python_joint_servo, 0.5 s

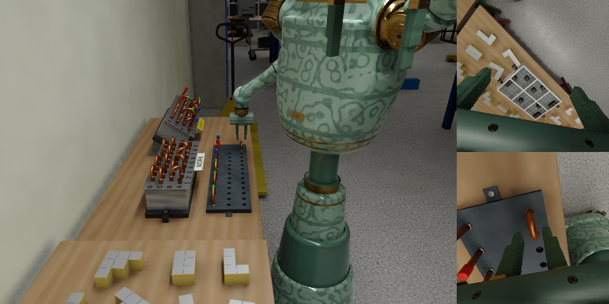R joints -53 26 32 84 70 -63 -80, -26 -553 60, 0 -1 -100, -84 54 -1, 27. L joints -21 131 26 88 163 -109 51, 414 414 636, 0 0 -100, -1 100 0, 110. Torso joints 572. Base. Camera 848 739 727, -47 -77 -43, -85 53 -2
right.servo_j([-0.920, 0.447, 0.563, 1.475, 1.221, -1.092, -1.402])
right.gripper.move(0.027)
left.servo_j([-0.368, 2.295, 0.459, 1.531, 2.844, -1.906, 0.890])
left.gripper.move(0.110)
torso.move(0.572)
base.move(0.000, 0.000, 0.000)

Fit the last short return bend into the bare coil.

right.servo_j([-0.846, 0.451, 0.519, 1.367, 1.199, -1.051, -1.449])
right.gripper.move(0.019)
